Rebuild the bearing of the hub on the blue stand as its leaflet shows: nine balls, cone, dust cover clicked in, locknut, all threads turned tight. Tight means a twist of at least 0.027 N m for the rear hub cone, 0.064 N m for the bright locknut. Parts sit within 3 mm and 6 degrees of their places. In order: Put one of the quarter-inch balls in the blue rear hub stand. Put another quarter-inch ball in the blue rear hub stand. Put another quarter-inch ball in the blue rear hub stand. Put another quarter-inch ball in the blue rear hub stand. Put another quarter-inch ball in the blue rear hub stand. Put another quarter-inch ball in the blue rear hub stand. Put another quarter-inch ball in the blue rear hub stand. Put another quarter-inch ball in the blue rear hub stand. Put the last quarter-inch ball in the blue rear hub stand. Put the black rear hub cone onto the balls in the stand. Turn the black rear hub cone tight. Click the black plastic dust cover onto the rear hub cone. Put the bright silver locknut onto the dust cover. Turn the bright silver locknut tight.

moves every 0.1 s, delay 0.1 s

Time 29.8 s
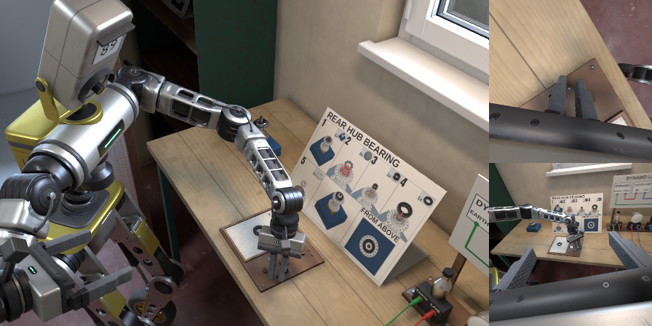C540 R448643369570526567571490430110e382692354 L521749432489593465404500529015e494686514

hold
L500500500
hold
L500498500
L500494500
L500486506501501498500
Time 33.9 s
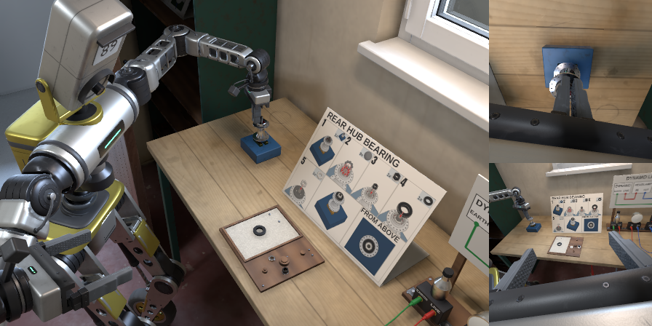C540 R448643369570526567571490430110e382692354 L511721565500600500469500595005e448666600

L500500500500500500510
hold
hold
hold
L500498500
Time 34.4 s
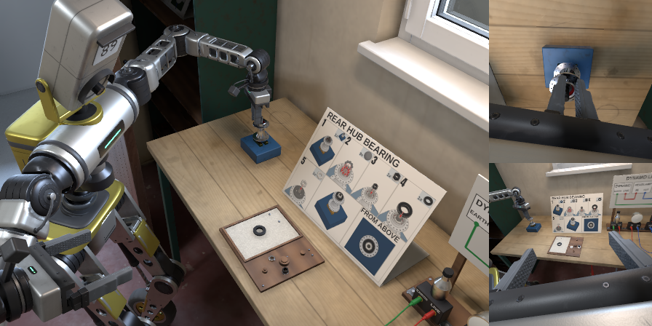C540 R448643369570526567571490430110e382692354 L511721565500600500469500595015e448666600

L500494500
L501489500
L501485500
L501483496500501498500
L503481487500502494500
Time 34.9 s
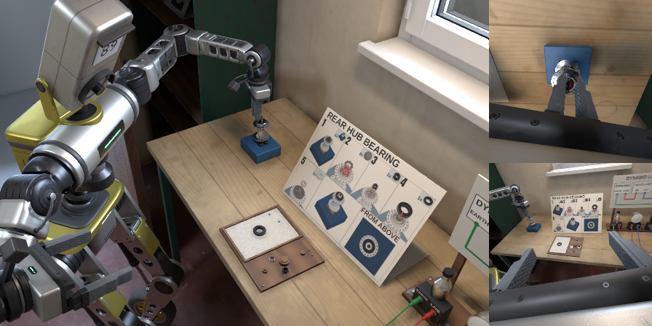C540 R448643369570526567571490430110e382692354 L511715565500600500469500595015e448666600

L506487474500503492500
L508498460499503491500
L509507452499503491500
L509511449500503491500e526497487
L509514448500503492500e531496483
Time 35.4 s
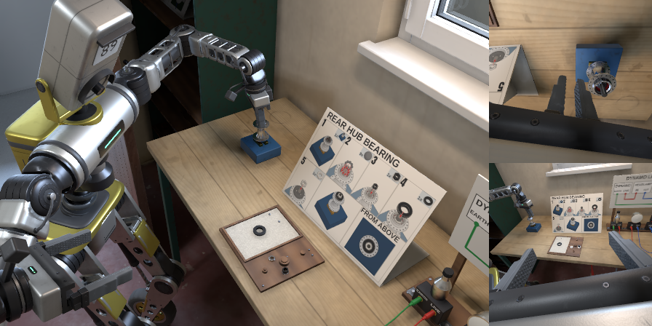C540 R448643369570526567571490430110e382692354 L515713546516599499474505597015e454665598

L509515448500503493500e533496480
L508515449500503493500
L508515449501503494500
L507516449501503496500
L508517449501503496500
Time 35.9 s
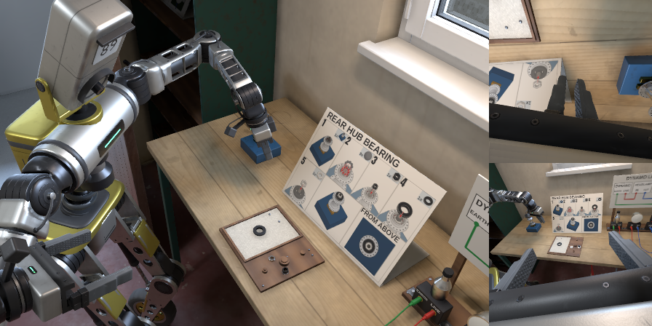C540 R448643369570526567571490430110e382692354 L520721517528596500481506598015e473664586

L508519450501503497500
L507520451502503498500
L507523453502503499500e526508454
L508527456502503500500e522508452
L508530464502503500500e515512460
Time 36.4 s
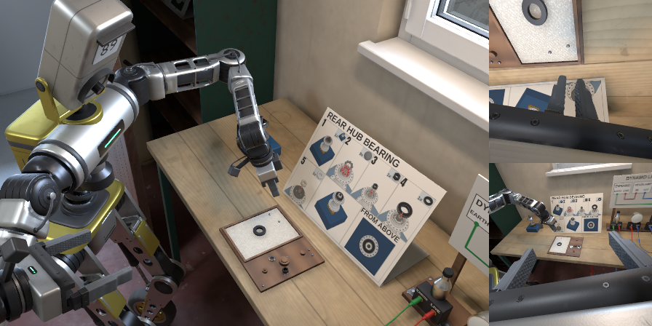C540 R448643369570526567571490430110e382692354 L524733490531595501486503599015e491668562

L507530476502503499500
L506525488502503499500
L505518497
L504512500
L504510501
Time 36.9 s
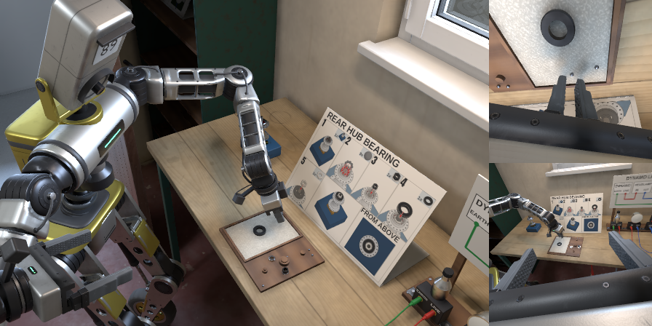C540 R448643369570526567571490430110e382692354 L527746481532595504490500600015e496674547

L503507501
L501504501
hold
L501501500
hold
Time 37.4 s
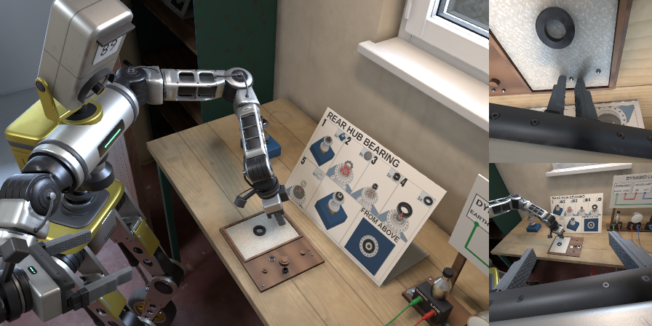C540 R448643369570526567571490430110e382692354 L528749481532595503490500600015e496675547

L500500500
hold
hold
L500500500500500500485
hold
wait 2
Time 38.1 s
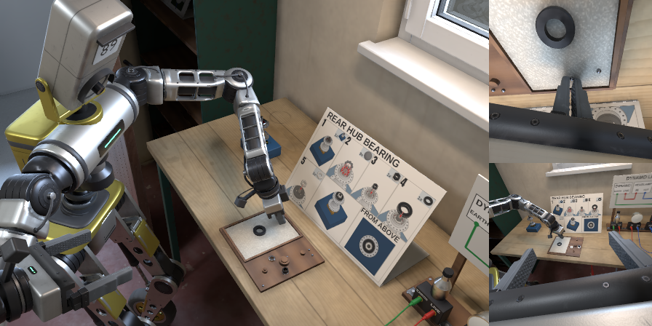C540 R448643369570526567571490430110e382692354 L528749481532595503490500600005e496676547

L500499500
L500497500
L500492501500498500500
L499480508497492500500
L498470518494486501500
L496468530493483501500
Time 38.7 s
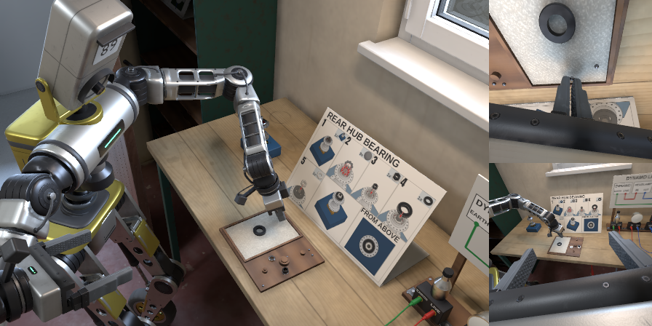C540 R448643369570526567571490430110e382692354 L528745483532595503485502599005e496674549

L495470539493483501500
L494474544494483501500
L494477546494482501500
L494480547494482502500
L494481548494482503500
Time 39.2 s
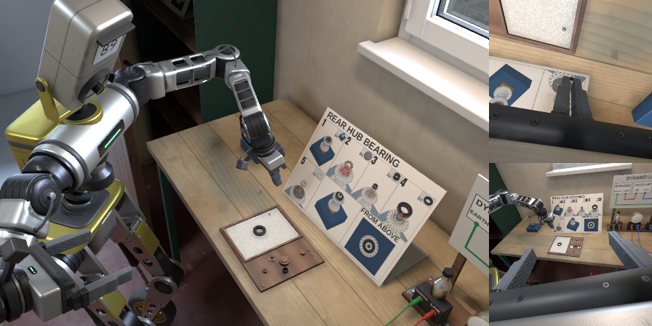C540 R448643369570526567571490430110e382692354 L525729504530595501454514588005e486668571

L494483548495482503500
L493484548495483504500
L493484548495483505500
L493485547496483505500
L493485547497482506500
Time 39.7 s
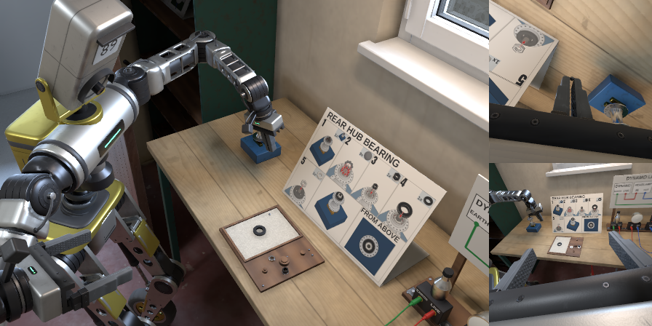C540 R448643369570526567571490430110e382692354 L522719530523597499426518565005e468665590

L493486547497482506500
L493486547498483507500
L493487547498483507500
L493491545499483507500
L493497542499483508500
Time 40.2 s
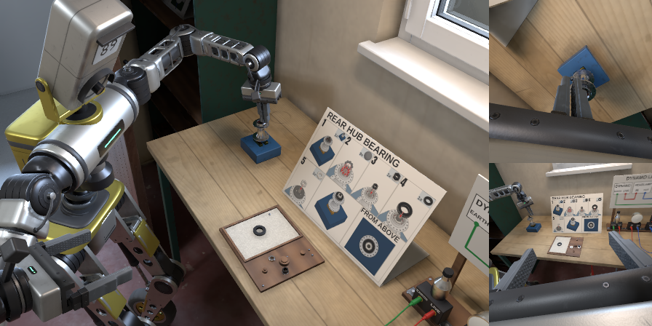C540 R448643369570526567571490430110e382692354 L518711556512599499407511536005e453665599

L495507531500483508500
L496515519500484507500
L498517508500490504500
L499516501
L500514499
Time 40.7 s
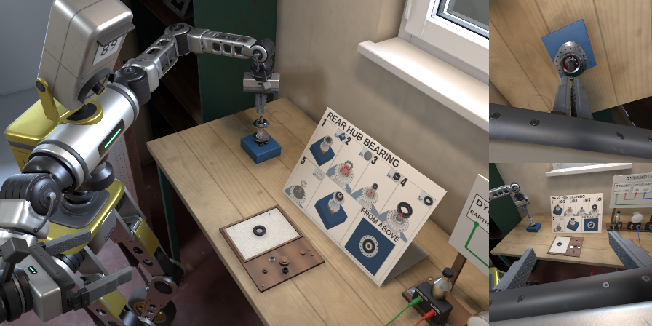C540 R448643369570526567571490430110e382692354 L515715571499600499400499509005e449665600

L500511499
L500507499
L501504499
hold
hold
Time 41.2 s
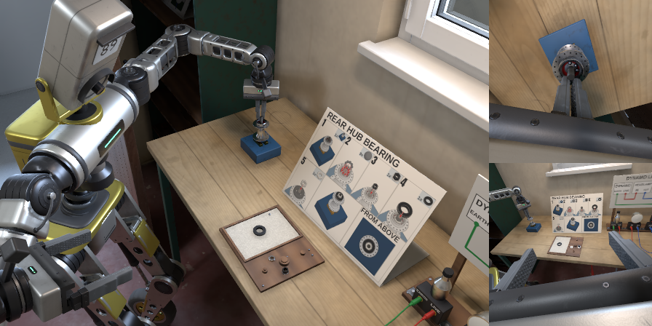C540 R448643369570526567571490430110e382692354 L515721570500600500400500508005e449665600

hold
L499500500500500500510
hold
L500500500
hold
L500498500
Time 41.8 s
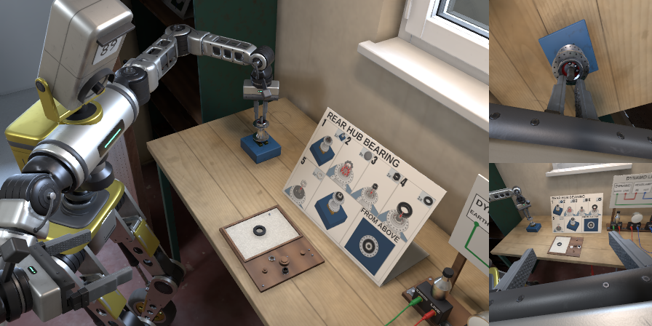C540 R448643369570526567571490430110e382692354 L515721570500600500400500508015e449665600

L500494500
L500489500
L500485500
L501483496500496498500
L502482489500489495500
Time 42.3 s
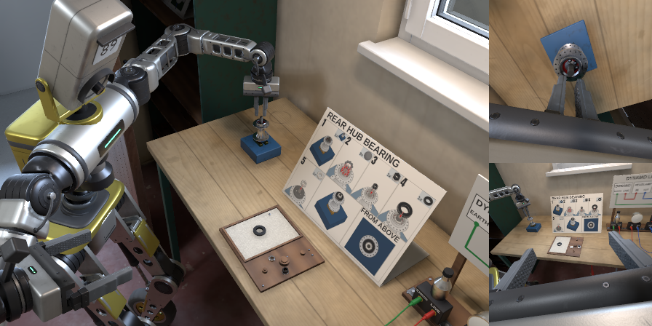C540 R448643369570526567571490430110e382692354 L515716570500600500400500508015e449665600

L502487477500484493500
L503496464499483492500
L504505455498483492500
L504511452497483492500
L503514451496483493500
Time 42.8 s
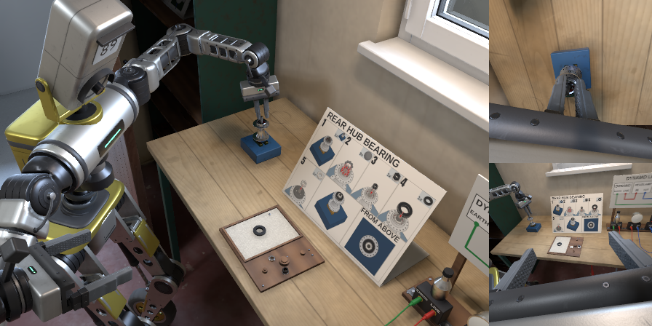C540 R448643369570526567571490430110e382692354 L516712555513599500403512481015e452665599

Re500500500 L502515451496482494500e525498487
L502516450495482494500
L502515449494483495500
L501517449493483497500
L502517449492482497500
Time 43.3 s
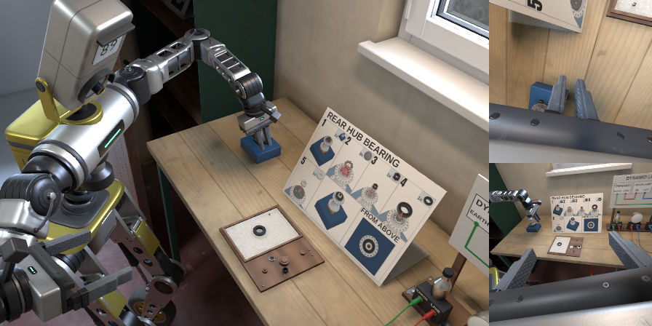C540 R448643369570526567571490430110e382692354 L518720528524597498416520450015e467665590

L502519450492482498500
L501521451492483500500
L502524453491483501500e527511465
L503528455491483501500
L503530463491483501500
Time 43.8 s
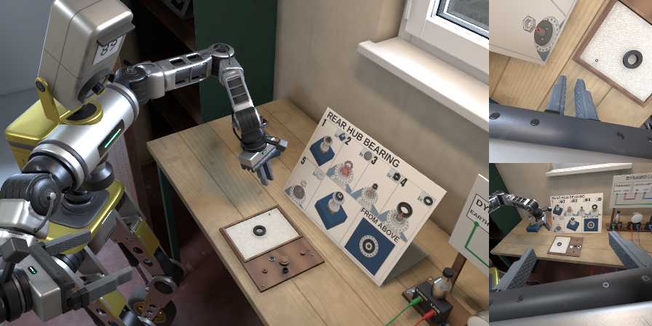C540 R448643369570526567571490430110e382692354 L519732500527596493438512423015e484670573

L503530475491483502500
L503525486493487502500
L504518494
L504512498
L503509500500500499500
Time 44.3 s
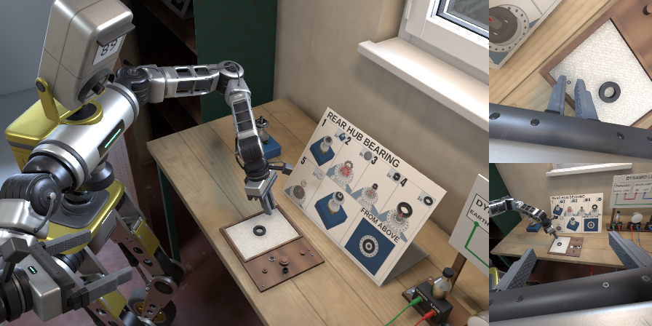C540 R448643369570526567571490430110e382692354 L521746488527596488459500409015e489679563

L502506500
L501504500
hold
L500501500
hold
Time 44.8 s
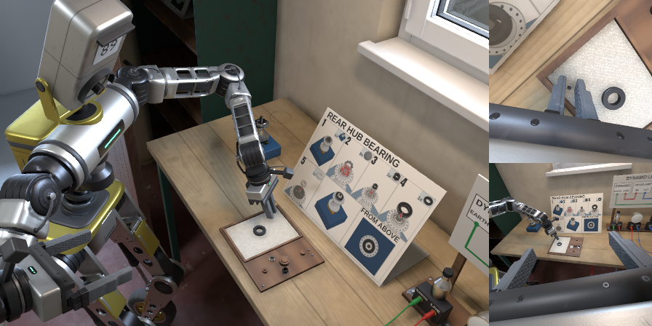C540 R448643369570526567571490430110e382692354 L521749487528595488459500409015e489680562

hold
L500500500500500500485
hold
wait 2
L500499500
L500497500
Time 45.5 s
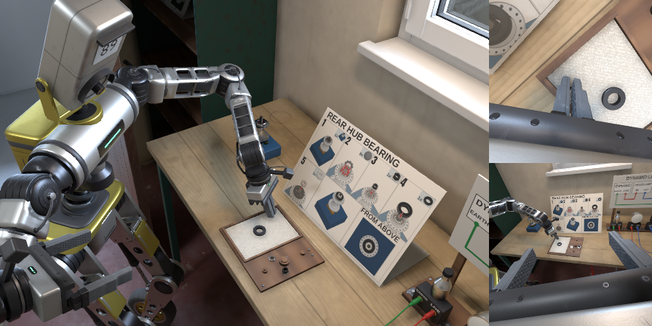C540 R448643369570526567571490430110e382692354 L521749487528595488459500409005e489680562

L500492502500499500500
L500480509500493501500
L500469517499487501500
L500466529499485501500e490482522
L500468539499484501500e484481529
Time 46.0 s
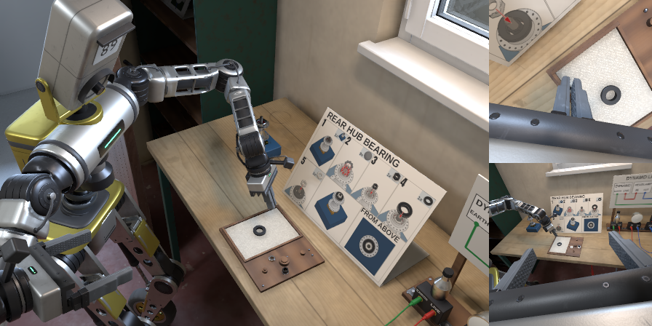C540 R448643369570526567571490430110e382692354 L521741491528595490468499405005e488677566

L500473545499484500500
L500476547499484501500
L500478548499485502500
L499480548499485502500
L499481549499485503500
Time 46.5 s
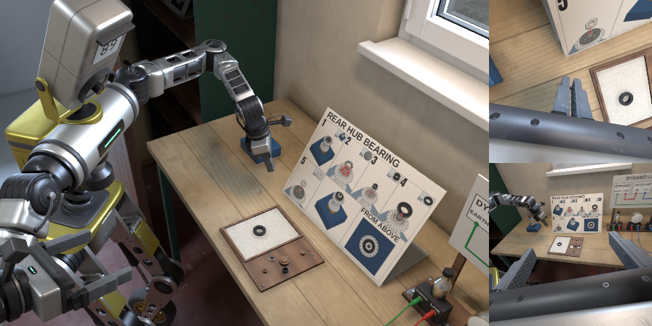C540 R448643369570526567571490430110e382692355 L521726515529596496498496400005e476669583

L499481549498484504500
L499482550498484505500
L498483549498485507500
L498484549498485508500
L498485549498484508500
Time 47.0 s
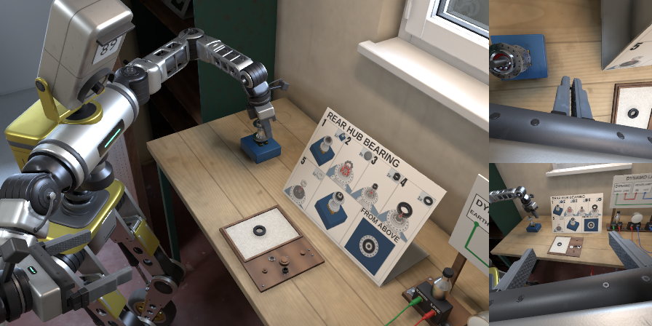C540 R448643369570526567571490430110e382692355 L520715543521598500528494404005e459666595

L497488549498484509500
L497494545498485509500
L498505534499485509500
L498515521500485508500
L498518509501491505500
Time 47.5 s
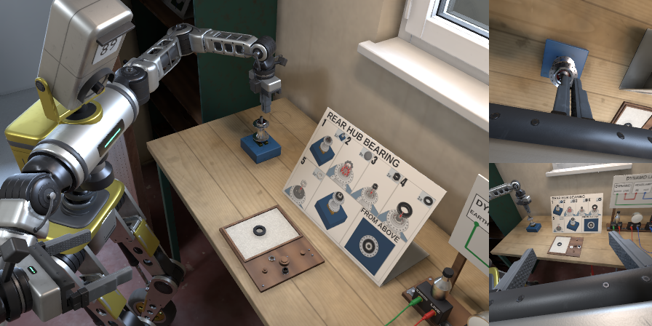C540 R448643369570526567571490430110e382692355 L519711567505600499555497417005e452665599

L499517502
L499513499500500500500
L499511499
L499507499
L500504499
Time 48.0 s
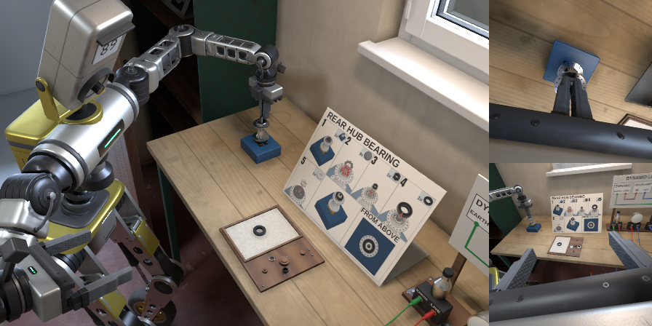C540 R448643369570526567571490430110e382692354 L518720569500600500562500421005e452665599

L500502500
hold
hold
L500500500500500500510
hold
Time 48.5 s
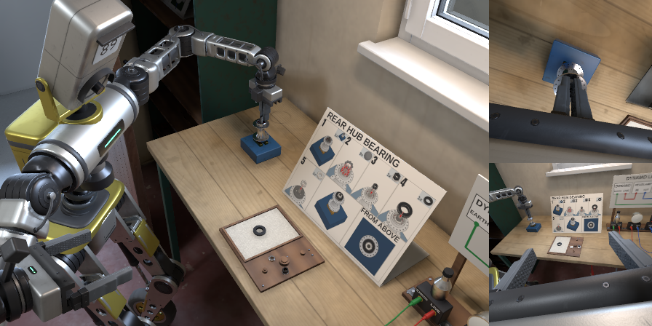C540 R448643369570526567571490430110e382692354 L518721569500600500562500421005e452665599

hold
hold
L500499500
L500496500
L500492500
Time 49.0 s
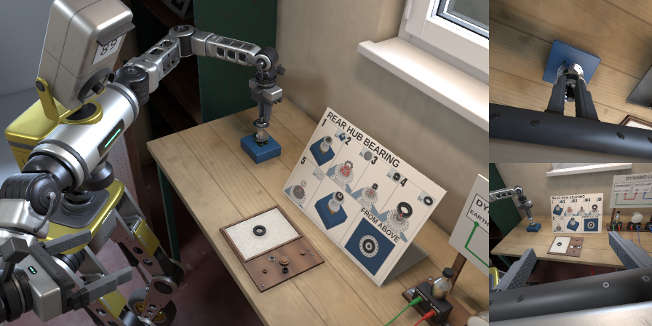C540 R448643369570526567571490430110e382692354 L518720569500600500562500421015e452665599

L500487500
L500484498500501500500
L502482492500505497500
L505483483499511494500
L509491469499513493500
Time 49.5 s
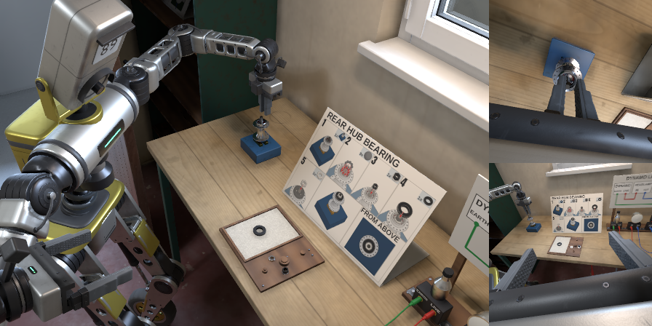C540 R448643369570526567571490430110e382692354 L519712567503600500557498418015e452665599

L512500456500513493500
L513507450501513493500
Re500501500 L512509450501513492500e525500487
L512510450501513492500e526499484
L513510450501513493500
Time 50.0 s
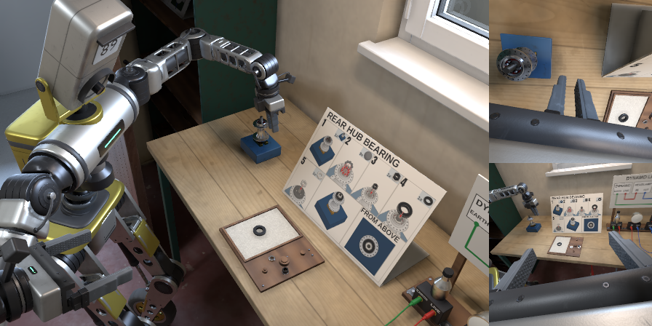C540 R448643369570526567571490430110e382692354 L525714542517599498534492406015e462665594

L512512449501513494500
L512511449501513494500
L511510450501513494500
L511511450501513495500
L512511449501513495500e526504468
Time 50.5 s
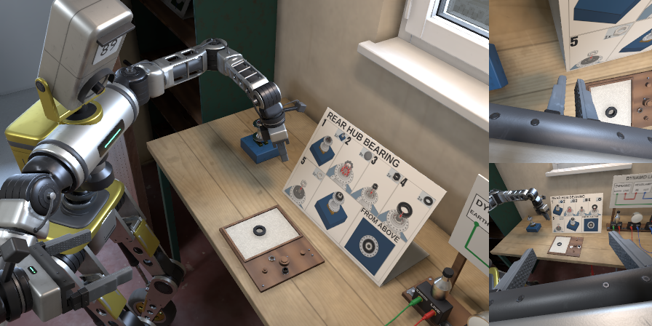C540 R448643369570526567571490430110e382692354 L532720514527596495509492401015e479668581

L511511449501513495500e524504466
L511511450501513496500e522504464
L511512450501513497500
L511513450501513497500
L510514450500513497500
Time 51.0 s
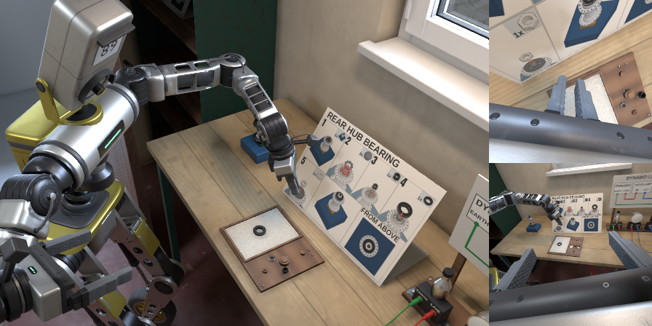C540 R448643369570526567571490430110e382692354 L538726486532594490483495402015e492670560

L511516451500513497500
L511517452501513498500
L511521453501512498500
L512523456500512497500
L510525467500513497500
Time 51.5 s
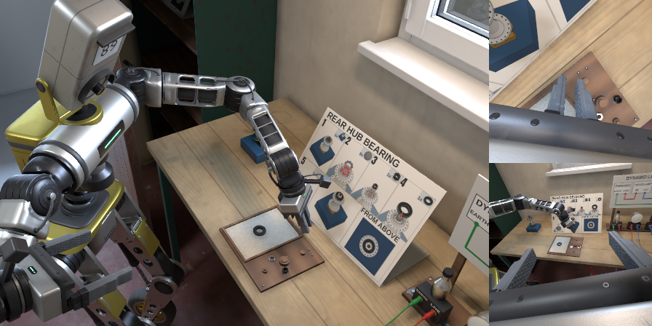C540 R448643369570526567571490430110e382692354 L544737459532593484460498408015e498676536

L508524479500512497500
L506520489500507497500
L505514495
L504511498
L504508499500500500500
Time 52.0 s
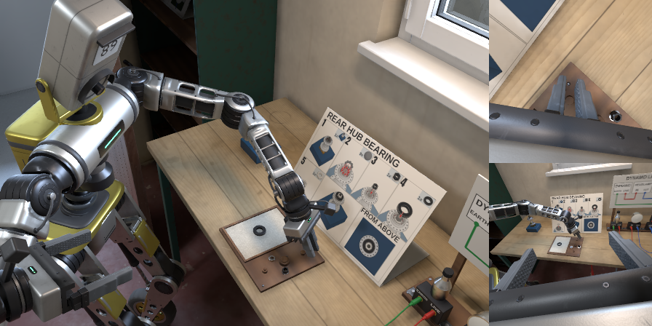C540 R448643369570526567571490430110e382692354 L548747450534592480448500415015e497682524

L503505500
L501503500
hold
hold
hold
L500500500500500500485
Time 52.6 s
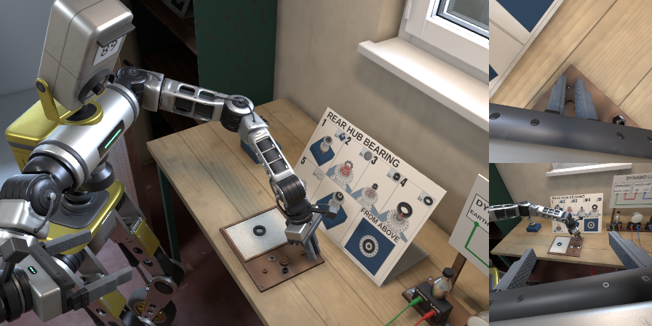C540 R448643369570526567571490430110e382692354 L548749450533592480448500415015e496684523

hold
hold
hold
L500498500
L500494500
L499486505501500500500
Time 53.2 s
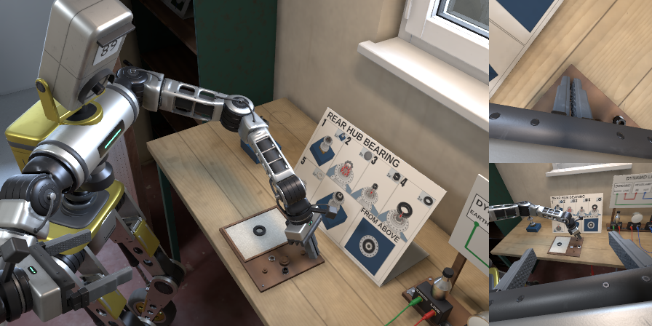C540 R448643369570526567571490430110e382692354 L548749450533592480447500415005e496683523

L497476515502500501500
L495471526503500501500
L492473537503499501500
L490476543503499500500
L489479546504500500500e496484542
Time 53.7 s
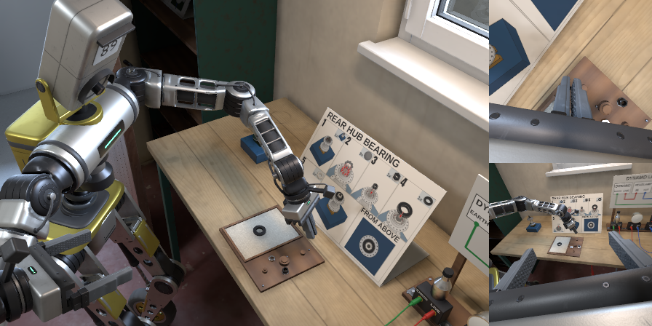C540 R448643369570526567571490430110e382692354 L546737460533593483448503415005e498677535

L489482548504500501500e493485541
L489484548503499501500e489487543
L488486549503499502500
L488486549504500502500
L489487549503500503500
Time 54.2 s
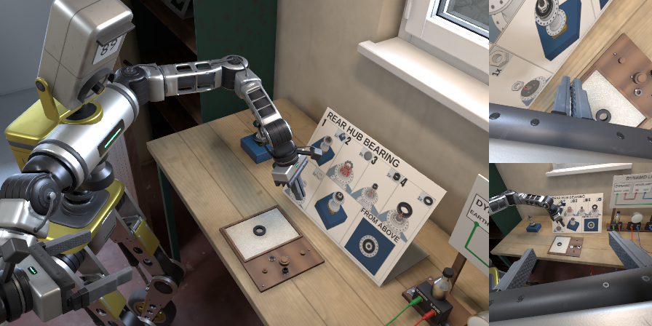C540 R448643369570526567571490430110e382692355 L540727487533594489449508414005e493669558

L488488549503500503500
L488488550503500504500
L488487549503500504500
L488488549502499505500
L488489549502499506500
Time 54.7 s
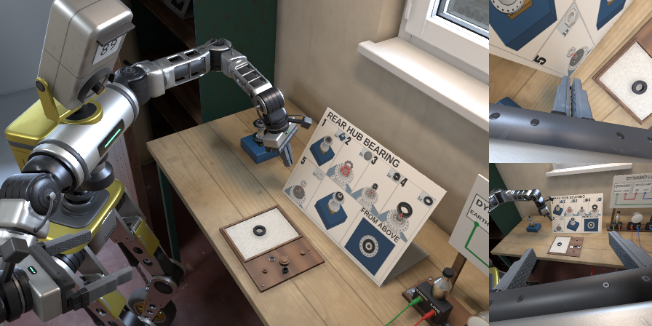C540 R448643369570526567571490430110e382692355 L533719514528596494448509415005e480666578

L488488549502500506500
L487488548502500507500
L487489548502500507500
L487490549502500507500
L487491549502500508500
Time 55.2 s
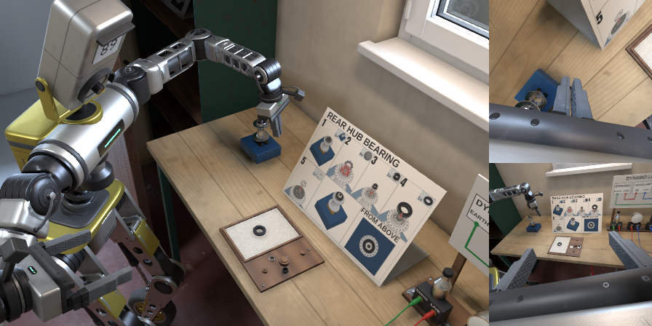C540 R448643369570526567571490430110e382692355 L526713540516599497448506415005e465664592

L487493547501500508500
L489501539501500507500
L492512527502500507500
L495517515502500506500
L498518506
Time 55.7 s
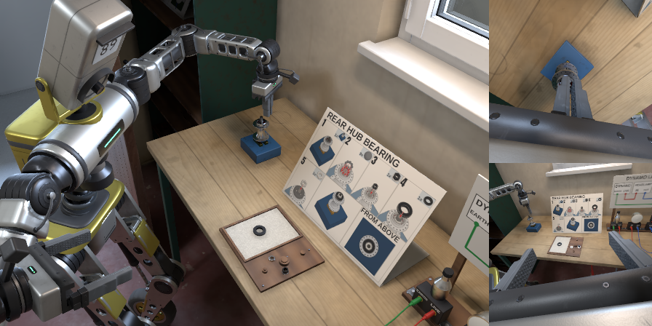C540 R448643369570526567571490430110e382692355 L520713563502600499447500415005e455665597

L499515501
L499512500
L499509500
L500506500
L500503500
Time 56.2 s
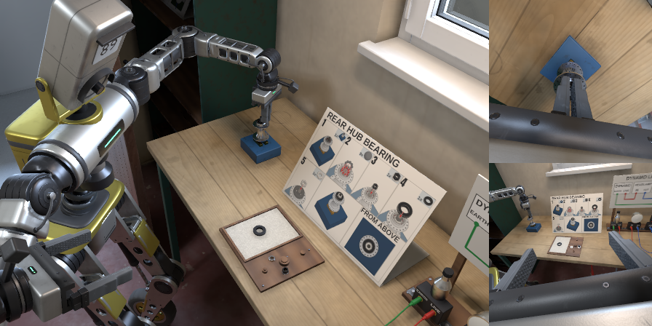C540 R448643369570526567571490430110e382692354 L519720564500600500447500415005e455665597

hold
hold
L500500500500500500510
hold
hold
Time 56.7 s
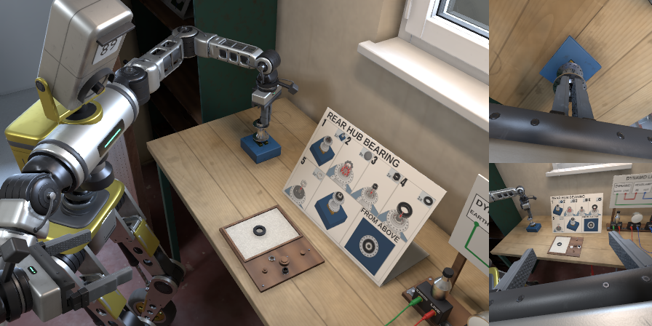C540 R448643369570526567571490430110e382692354 L519721564500600500447500415015e455665597

hold
L500499500
L500495500
L500491500
L500487500
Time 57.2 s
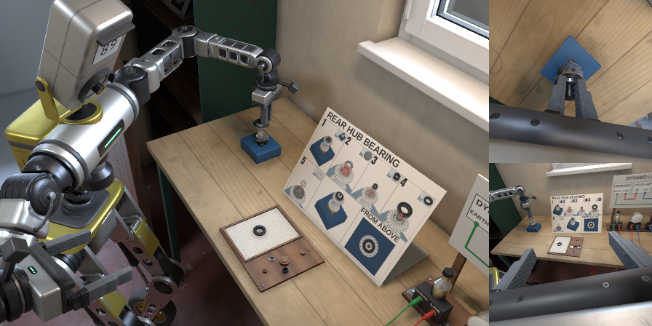C540 R448643369570526567571490430110e382692354 L519719565500600500447500415015e455665598

L497484500499498499500
L489485500498494494500
L480488499497491490500
L475489499496489489500e459502514
Re500500500 L477492499495489489500e459506510
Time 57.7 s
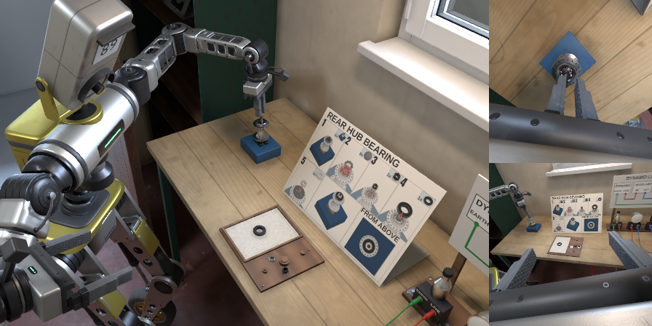C540 R448643369570526567571490430110e382692355 L513712564511599497456502410015e447665601

L485499499494489489500
L493505499494490491500
hold
L500501500499499499500
hold
